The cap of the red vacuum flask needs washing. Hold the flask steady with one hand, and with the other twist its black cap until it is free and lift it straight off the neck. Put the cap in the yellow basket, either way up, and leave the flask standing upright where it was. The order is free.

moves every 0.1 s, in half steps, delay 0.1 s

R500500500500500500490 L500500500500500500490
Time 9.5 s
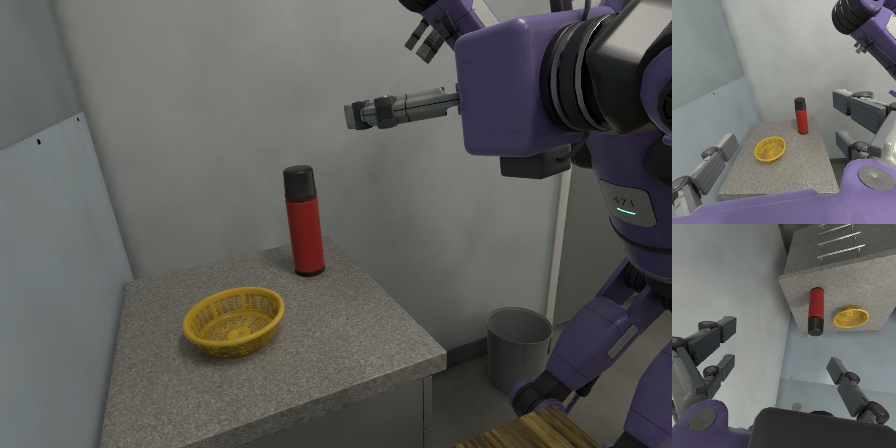C521 R545502520437577510486501401128e534470447 L513510359456514589589496545128e595566304

R496504499496506501500e500502492 L496506507498500499500
R487508499490518501500e503506481 L490516517491500498500
R471516500480536502500e502516462 L481534536484500494500
R454524500468558505500e493534452 L471556558474500491500
R446532499460570505500e484548451 L464568572470502490500
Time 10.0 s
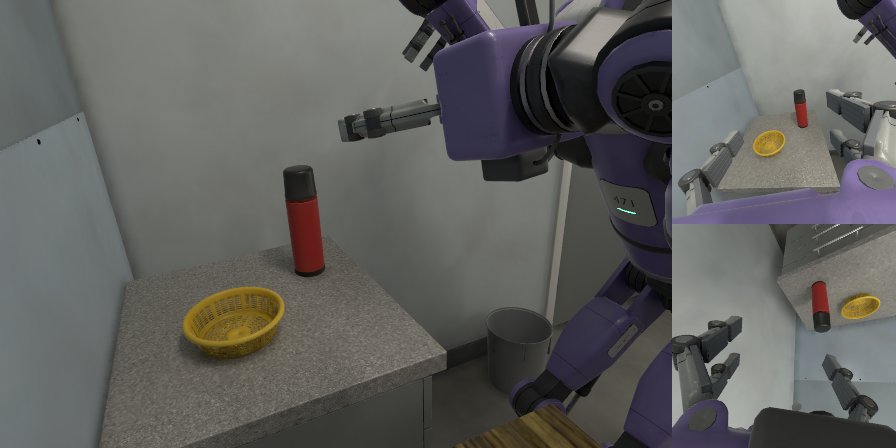C521 R540505520438578513467489406118e534472443 L510516365456523587589497545118e594564304

R441534496456576506500e475560455 L462574579470504488500
R438532493454578507500e479560456 L464576585472502489500
R439534490454578505500e491550455 L465576589474502491500
R440534488454576505500e491548461 L467578590477502492500
R440532486454576505500e495542466 L468576592481502491500
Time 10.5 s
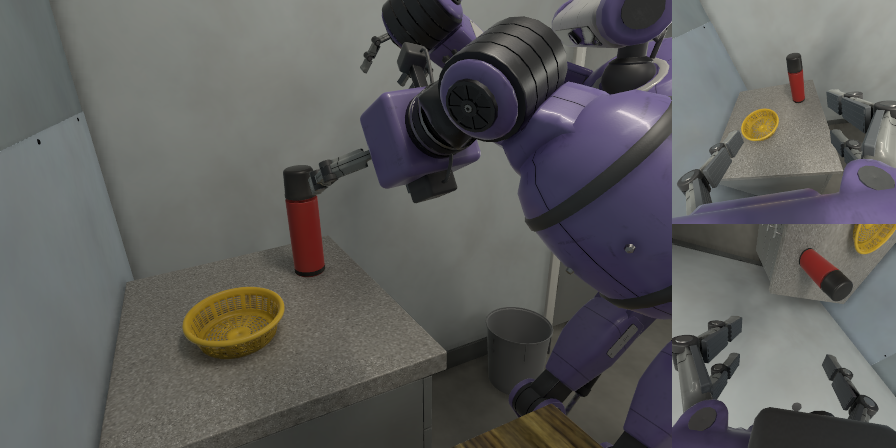C521 R524514518448583520418457463118e530486430 L500536388462549579590500543118e583560309

R437532484455578502500e489546476 L468576594483502492500
R438532480457578502500e493540477 L468574594486502496500
R438534478458578499500e500528477 L471572596491502496500
R439534474458576499500e500520485 L473574597495500495500
R438532472462578496500e496520493 L474572599
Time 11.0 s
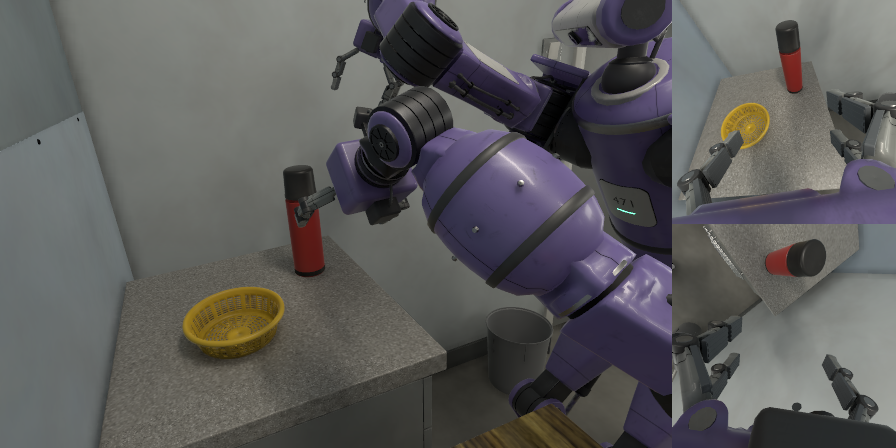C521 R507524513462591518421458545118e528498423 L492556413467561572591500541118e568562321

R438534472463578494500e496514495 L476572600500498500500
R439536469467578493500e494514500 L476570600502496501500
R439536467469578492500e492512502 L477570602505496503500
R438538464473580491500e497502503 L477570604507494504500
R438538464476580488500e493500510 L477568604510492506500
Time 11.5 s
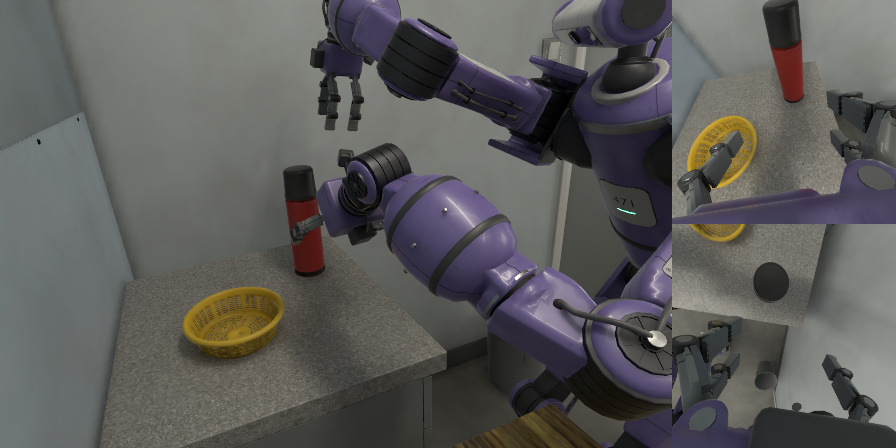C521 R489534504480597510475485596118e526503422 L485576441465560572590500543118e559572337

R439538461480580487500e493500510 L479566604512492507500
R439542461482580488500e487508514 L481566603515490508500
R444538462487574489500e490500515 L483560594517490508500
R453534467491562490500e487508514 L486550581515490508500
R466524474494546493500e487512512 L490536561513492509500
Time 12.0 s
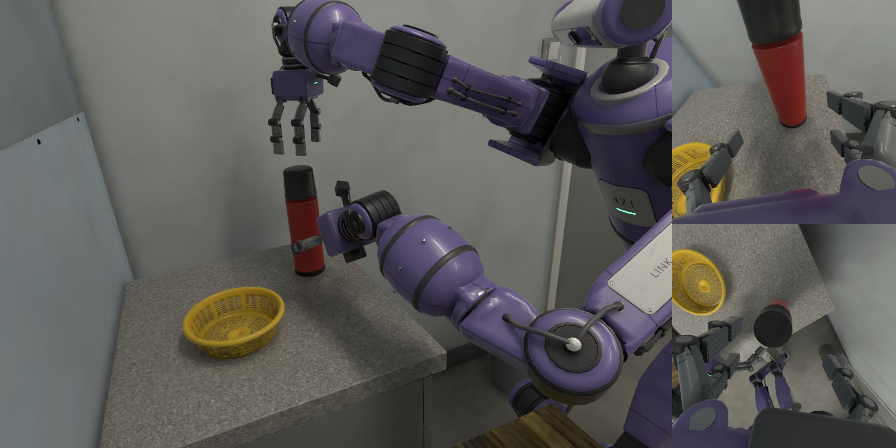C521 R473545494497600503545499589118e523504425 L480593467456549576586500550118e557587356

R479516483495530497500 L495524541508494506500
R489506491498516499500 L497512519505496503500
R498502499
L500502500
R501500502
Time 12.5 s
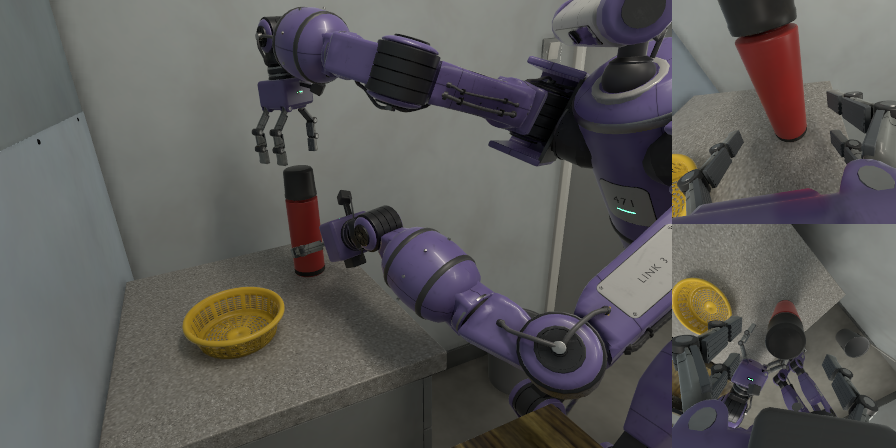C521 R469548490501600501562499579118e521507427 L479597475452543576584500553118e560593364

hold
hold
R505510503 L496506514
R507524504 L489514528
R505544505 L478526546
R501556502498500501483 L468532557500500500485
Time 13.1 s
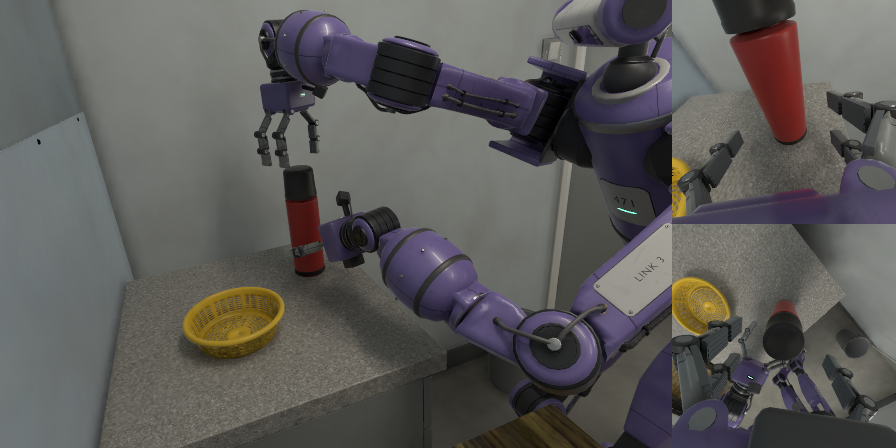C521 R470550491500600500562500579118e521508427 L478599478452543576585500553118e559593367

R500556500 L466530555
R501546502 L471524546500500500460
R502530499 L482518530500500500460
R502518499 L488510518500500500460
R500508500 L496504507500498500460
